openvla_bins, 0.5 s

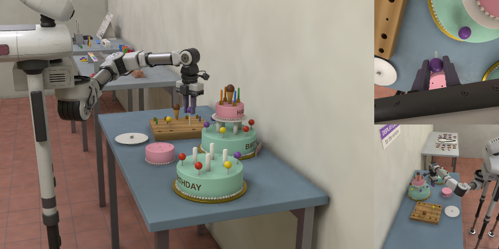R 11 -58 1944, 0 95 32, 77 20 -60, 24. Base. Camera 709, 0 -95 -30

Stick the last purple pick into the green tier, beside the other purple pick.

153 156 40 129 128 126 34 128 128 128
